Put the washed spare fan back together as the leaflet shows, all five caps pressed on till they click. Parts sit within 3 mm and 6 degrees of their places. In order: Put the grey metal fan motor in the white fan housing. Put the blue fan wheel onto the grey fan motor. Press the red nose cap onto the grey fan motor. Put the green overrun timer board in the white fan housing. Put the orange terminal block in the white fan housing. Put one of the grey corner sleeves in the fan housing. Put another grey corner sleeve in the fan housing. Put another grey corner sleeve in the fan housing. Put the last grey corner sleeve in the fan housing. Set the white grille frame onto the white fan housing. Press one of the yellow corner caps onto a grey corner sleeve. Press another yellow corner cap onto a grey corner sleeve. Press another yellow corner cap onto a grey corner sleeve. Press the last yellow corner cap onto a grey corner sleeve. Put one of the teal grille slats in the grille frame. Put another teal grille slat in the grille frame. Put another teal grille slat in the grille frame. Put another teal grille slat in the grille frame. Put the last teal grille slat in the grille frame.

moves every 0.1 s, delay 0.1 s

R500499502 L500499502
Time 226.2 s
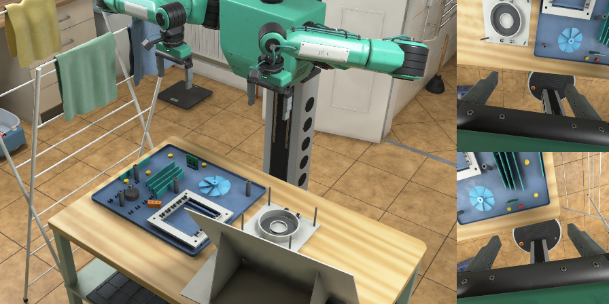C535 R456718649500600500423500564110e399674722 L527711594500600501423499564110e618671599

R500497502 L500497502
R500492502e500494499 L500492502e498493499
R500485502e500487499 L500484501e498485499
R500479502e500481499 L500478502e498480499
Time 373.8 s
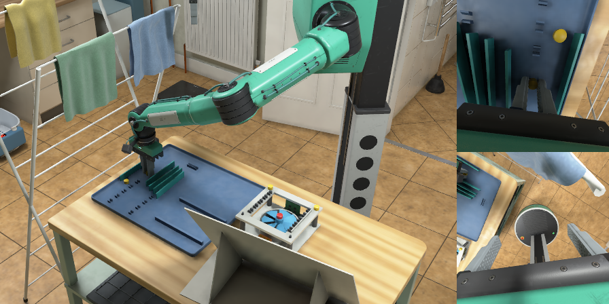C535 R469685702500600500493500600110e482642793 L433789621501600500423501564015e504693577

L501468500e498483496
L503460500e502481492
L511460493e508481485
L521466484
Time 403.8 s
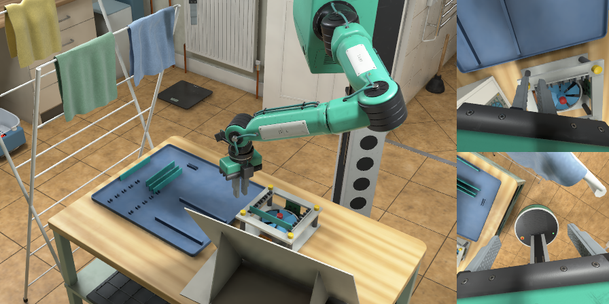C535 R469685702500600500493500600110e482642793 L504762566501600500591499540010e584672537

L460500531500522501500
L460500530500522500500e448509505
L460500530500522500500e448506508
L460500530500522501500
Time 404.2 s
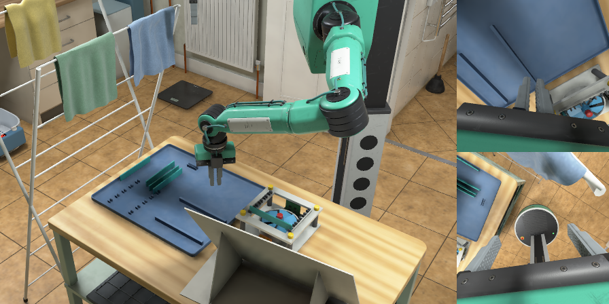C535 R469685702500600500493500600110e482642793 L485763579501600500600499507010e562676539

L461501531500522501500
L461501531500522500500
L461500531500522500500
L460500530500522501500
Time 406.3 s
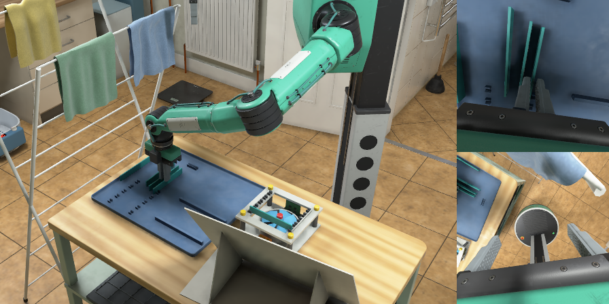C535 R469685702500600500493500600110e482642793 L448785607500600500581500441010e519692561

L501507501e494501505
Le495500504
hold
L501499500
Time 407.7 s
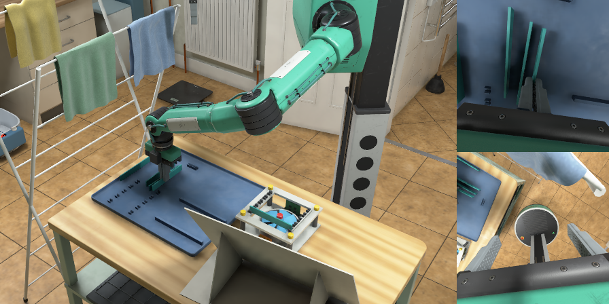C535 R469685702500600500493500600110e482642793 L448780607500600500581500441003e520689560

L508459496499496500500
L516462491500493499500
L527475483500487499500e524485481
L538489477500481500500
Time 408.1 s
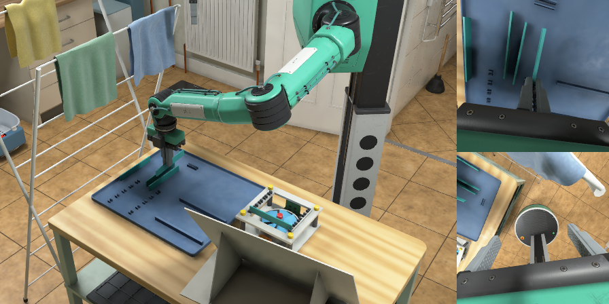C535 R469685702500600500493500600110e482642793 L455766603500600499587499451003e528682553

L542495474500478500500
L543496473500478500500
L542497474500479500500
L542497475500479500500
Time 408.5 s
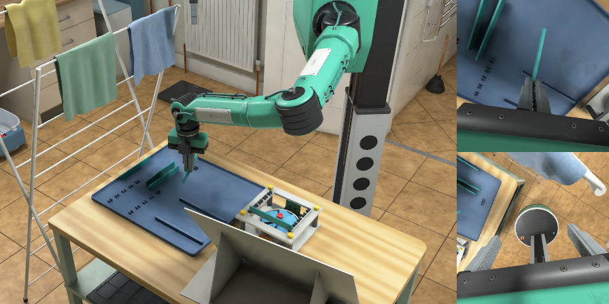C535 R469685702500600500493500600110e482642793 L474764591500600499599500483003e548679543

L542496474500478499500
L543496474500478499500
L543497474500478500500
L542497474500479500500
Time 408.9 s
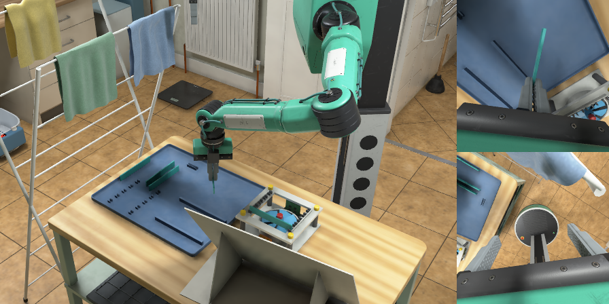C535 R469685702500600500493500600110e482642793 L492763579500600499599500517003e569676538

L542496474500479500500
L542496474500478499500
L542496474500478499500
L542497474500479500500
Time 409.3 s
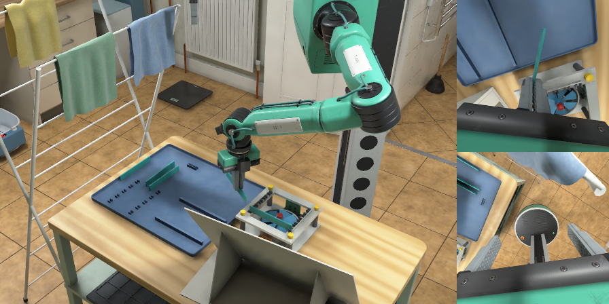C535 R469685702500600500493500600110e482642793 L511762567501600499587500548003e591670537

L542496474500479500500e547491507
L542496474500479500500e545493510
L540497475500479500500
L535499479500482500500
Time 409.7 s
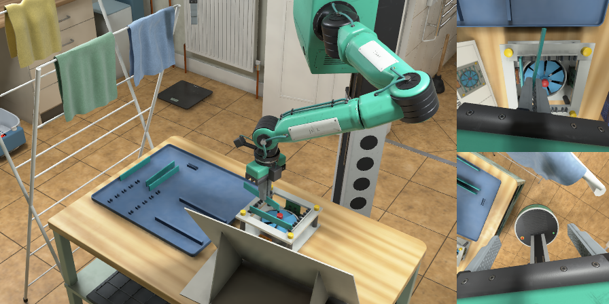C535 R469685702500600500493500600110e482642793 L529761555500600500567500574003e612666542

L523505487500489499500
L511509494500495499500
L503507498
hold
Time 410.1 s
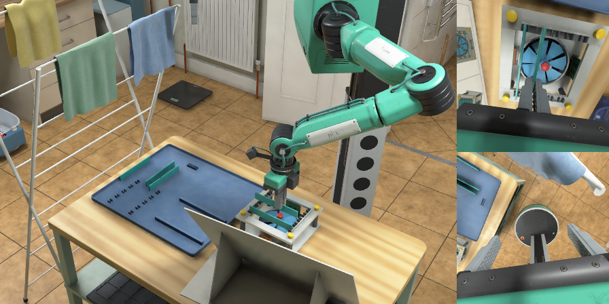C535 R469685702500600500493500600110e482642793 L536764551501600500559499581003e616664543

hold
hold
hold
hold
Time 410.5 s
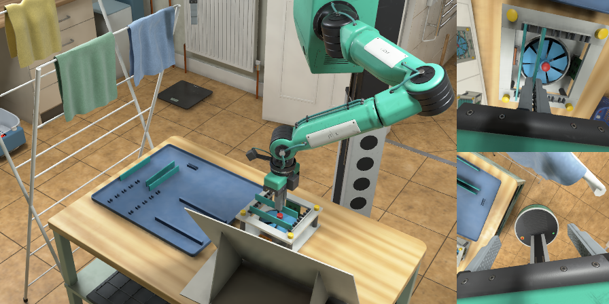C535 R469685702500600500493500600110e482642793 L536764551501600500559500581003e616664543

L500503501
L501508501500500501500
L501508501
L501506502
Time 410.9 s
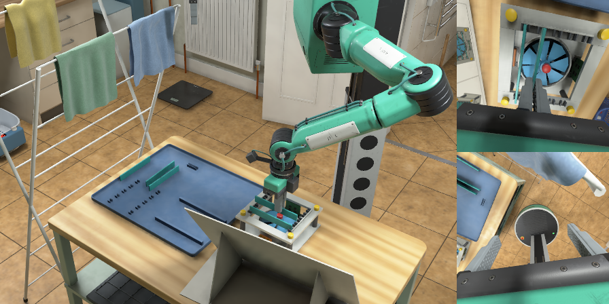C535 R469685702500600500493500600110e482642793 L536767551500600500559500581003e615664543

L501503502
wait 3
L501499500
hold
L501501501
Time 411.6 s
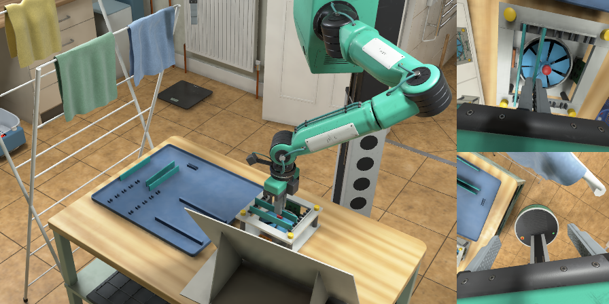C535 R469685702500600500493500600110e482642793 L536768551500600500559500581003e614664543

L501503501
L501504501
L500504501
L500504501
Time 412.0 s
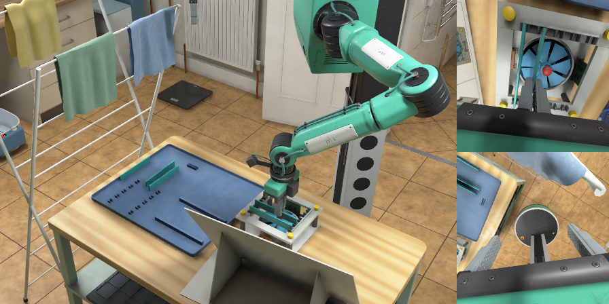C535 R469685702500600500493500600110e482642793 L536770551500600500559500581003e613664542

L501504501
hold
L501499501
hold
hold
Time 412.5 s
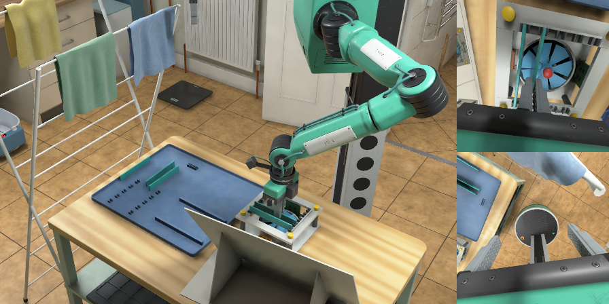C535 R469685702500600500493500600110e482642793 L535771551500600500559500581003e612665542

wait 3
L501499501500500500510
L502499501500500500509
hold
L501493501
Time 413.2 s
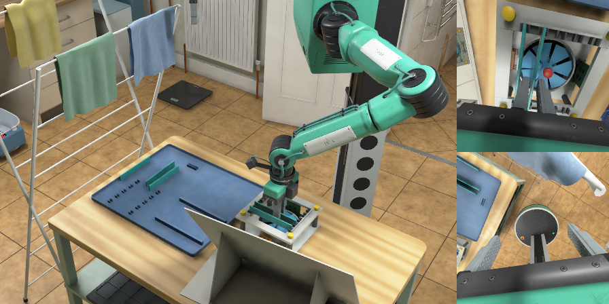C535 R469685702500600500493500600110e482642793 L536771551500600500559500581012e612664542

L501485502
L495479506500496500500
L486476513500492500500
L474482522500487500500
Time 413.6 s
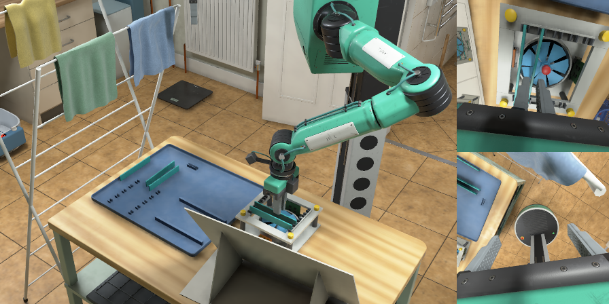C535 R469685702500600500493500600110e482642793 L534764553500600500555500583012e613664543

L465493529500481500500
L460500532500479500500
L459501533500479500504
L461501533500479500500
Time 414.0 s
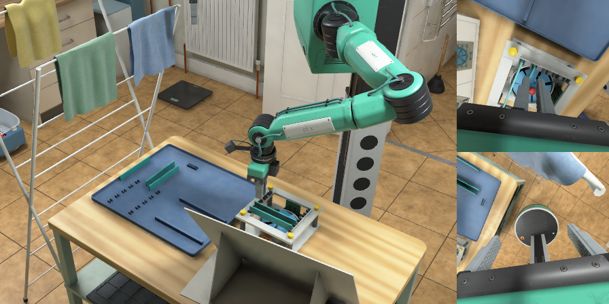C535 R469685702500600500493500600110e482642793 L517762565500600500530500595012e595669538

L461500534500478500500
L461500534500478500500
L461500533500479500500
L460500533500479501500e446509506
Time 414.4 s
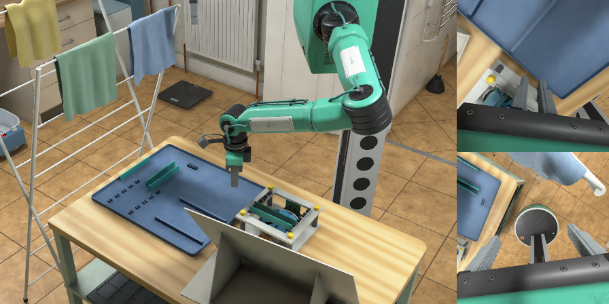C535 R469685702500600500493500600110e482642793 L500763579501600500497500600016e572676538

L460501533500478501500
L460500533500478500500
L461500533500479500500
L461500533500479501500
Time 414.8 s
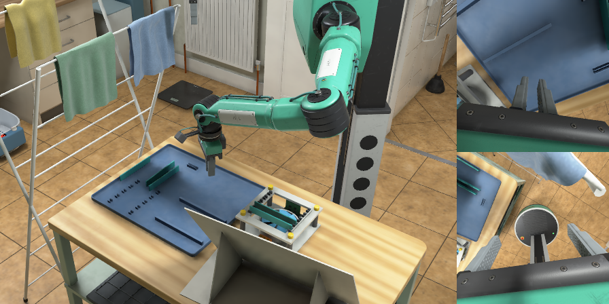C535 R469685702500600500493500600110e482642793 L481763593501600500465501594016e549679543

L461501533500479501500
L460501533500479500500
L460500534500479500500e455507526
L463504531500480501500e458507528
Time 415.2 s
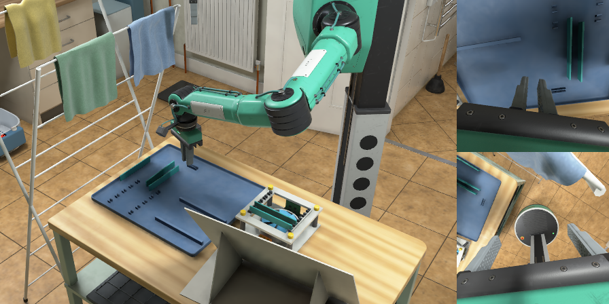C535 R469685702500600500493500600110e482642793 L463764608501600500437501577016e529684553

L467511528500481501500
L479522519500488501500
L492533508500496501500
L499532502500499501500
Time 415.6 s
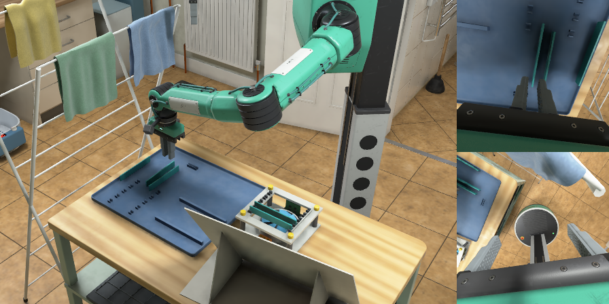C535 R469685702500600500493500600110e482642793 L450772618501600500421501561016e518690562

L502523500
L502512500
L501504500
hold
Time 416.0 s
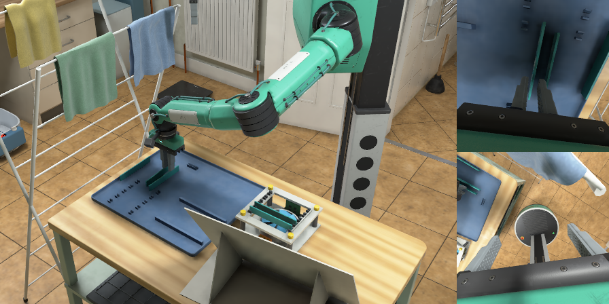C535 R469685702500600500493500600110e482642793 L450781617501600500420500561016e518693563

hold
hold
L499503498
L496507496
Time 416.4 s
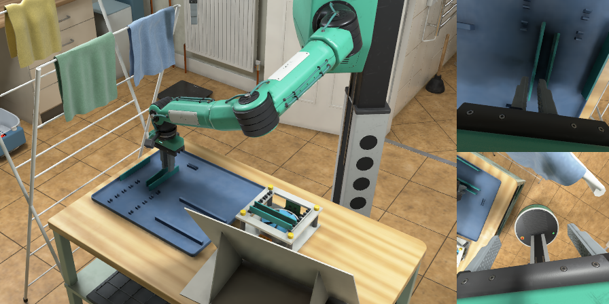C535 R469685702500600500493500600110e482642793 L450782617500600500421500561016e518693563

L497508498
L500508500e495502505
L501508500
L501506501
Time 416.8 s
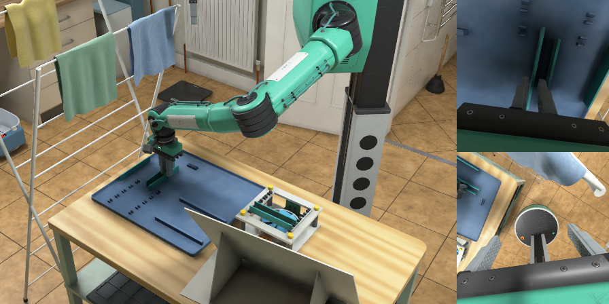C535 R469685702500600500493500600110e482642793 L449786616500600500421500561016e517694564

L501503501
hold
hold
L501499501500500500484
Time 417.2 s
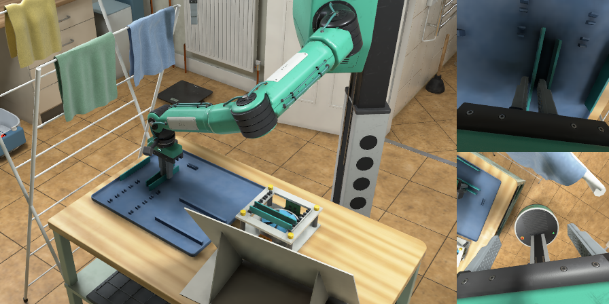C535 R469685702500600500493500600110e482642793 L449787616500600500421500561016e517695565

hold
hold
hold
hold
hold
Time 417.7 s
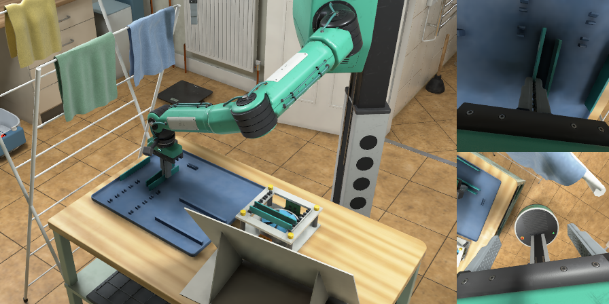C535 R469685702500600500493500600110e482642793 L449787616500600500421500561003e517695565

L501491501
L501482501
L501471500
L503462499
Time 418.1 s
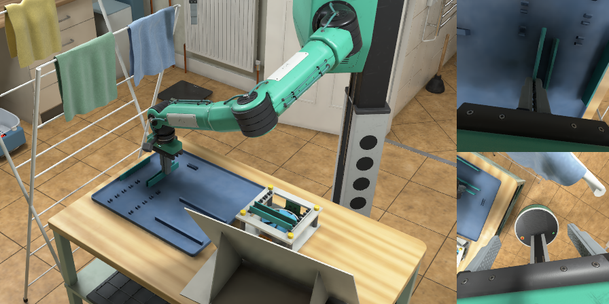C535 R469685702500600500493500600110e482642793 L449780616500600500421500561003e517692563

L510459495499504500500
L519462489499509500500e513480485
L530476481500514499500
L539490474501518499500
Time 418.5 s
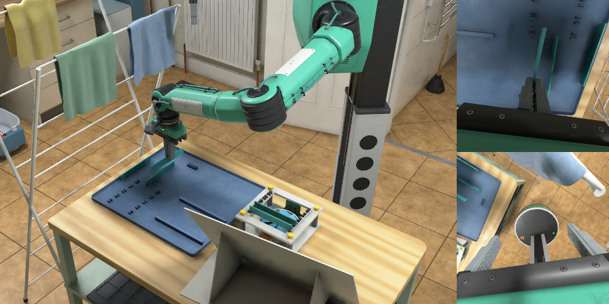C535 R469685702500600500493500600110e482642793 L456765611500600499429500570003e526684555

L544497472500521499500
L545497472500521500500
L544497472500521500500
L543497472500521499500
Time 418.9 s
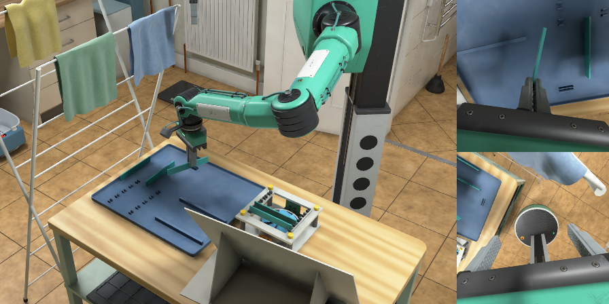C535 R469685702500600500493500600110e482642793 L476764598500600500455500589003e546681544

L543496473500521499500
L543496473500521500500
L543496472499521500500
L544496472499521500500
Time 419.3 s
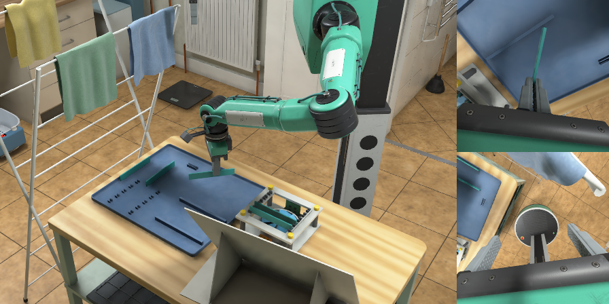C535 R469685702500600500493500600110e482642793 L495763586500600500486500599003e568677538

L544497473500521500500
L543497473500521499500
L543496472500521499500
L543496472500521500500e550487505
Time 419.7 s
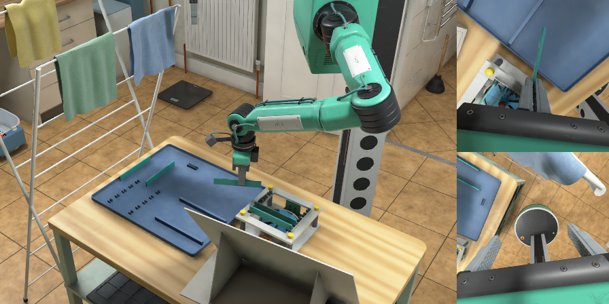C535 R469685702500600500493500600110e482642793 L514762573500600500519500598003e591670537

L543496473499521500500e550489508
L542496473499521500500
L541497474500520500500
L537499477500518500500
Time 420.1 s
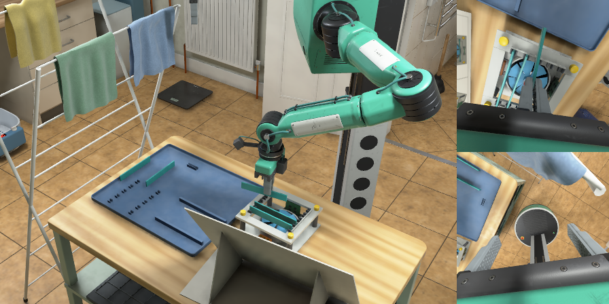C535 R469685702500600500493500600110e482642793 L533761561500600500548500587003e614664543

L524504485500512500500
L512509493499506500500
L504507498
hold
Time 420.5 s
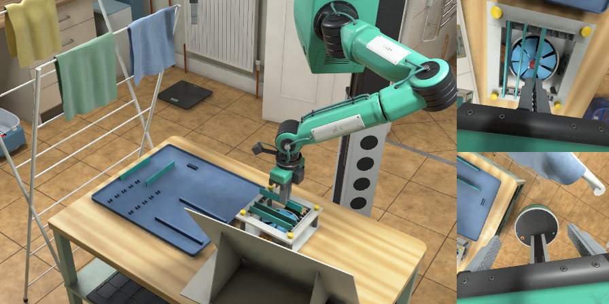C535 R469685702500600500493500600110e482642793 L539763556500600499559500581003e618662545

L501499501
L502499501500500500500
hold
hold
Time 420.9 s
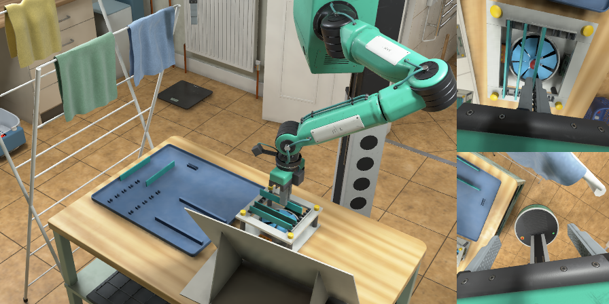C535 R469685702500600500493500600110e482642793 L540764556500600499559500581003e619662545

L500503501
L500507501e496506498
L501509501e496506498
L501507501e493501497
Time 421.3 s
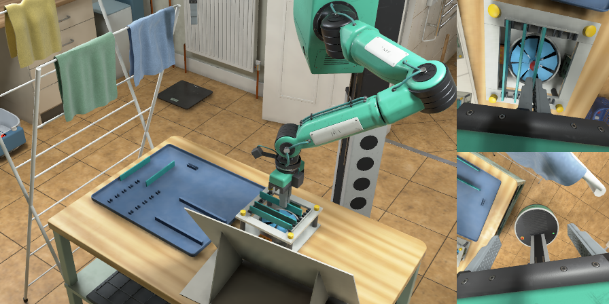C535 R469685702500600500493500600110e482643793 L539767556500600500559500581003e617663544

Le495500498
L500500502
hold
hold
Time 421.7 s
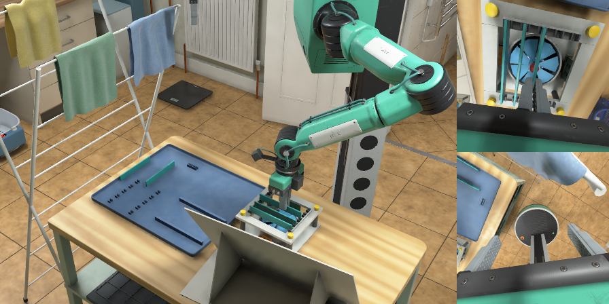C535 R469685702500600500493500600110e482642793 L539768556500600499559500581003e616663544

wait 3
L502499501
L502501501
L501503501
L500504501
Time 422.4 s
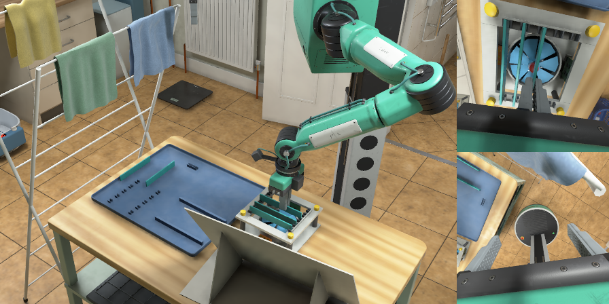C535 R469685702500600500493500600110e482642793 L539769556500600499559500581003e616663543

L501504501
L501504500
L501503500
L501502501
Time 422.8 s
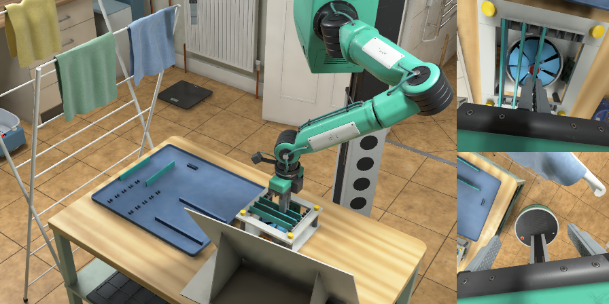C535 R469685702500600500493500600110e482642793 L539771556501600499559500581003e615663543

L501499501
hold
hold
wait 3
L501499501500500500510
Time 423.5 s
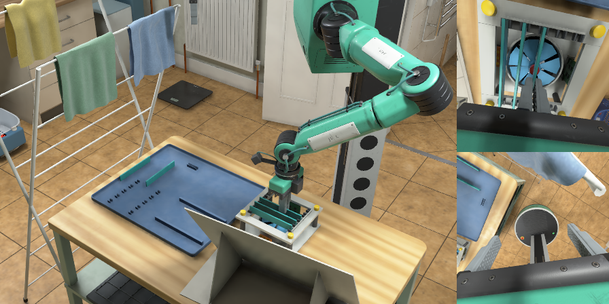C535 R469685702500600500493500600110e482642793 L539771556501600499559500581003e614663543

L501499501500500500509
hold
hold
L501498502
L501492502
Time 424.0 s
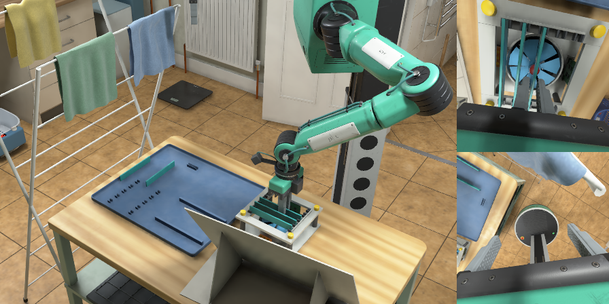C535 R469685702500600500493500600110e482642793 L539771556501600499559500581012e614663543

L500484501
L493478505500504500500
L484477512500508500500
L472485519500513500500
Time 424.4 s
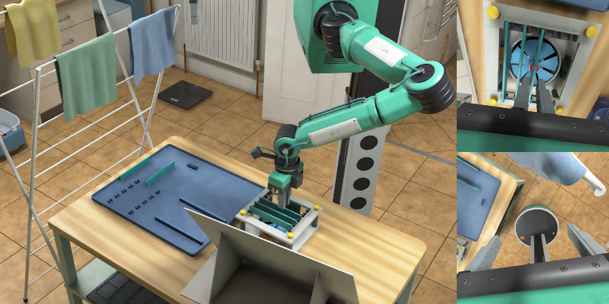C535 R469685702500600500493500600110e482642793 L537764558501600500562500579012e615663543

L462495525500518500500
L458501527500520500500
L457501527500519500504
L458500527500519500500
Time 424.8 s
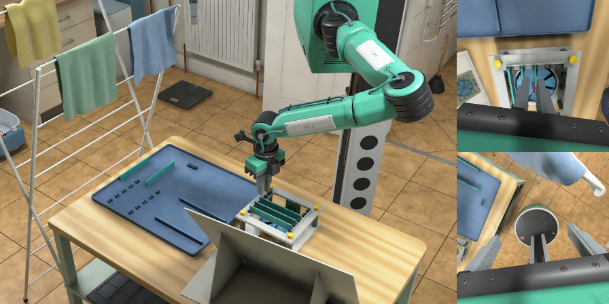C535 R469685702500600500493500600110e482642793 L520762568501600500580500559012e595669538

L459500528500520501500
L459500528500520501500
L458500528500520501500
L458500527500519500500e446512506
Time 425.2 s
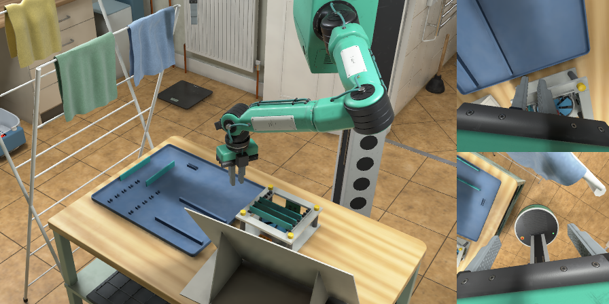C535 R469685702500600500493500600110e482642793 L501762579501600500595500532016e573675537

L458500527500519500500e446509509
L458500527499520501500e448509512
L458500527500520501500e451508514
L458500527500519501500
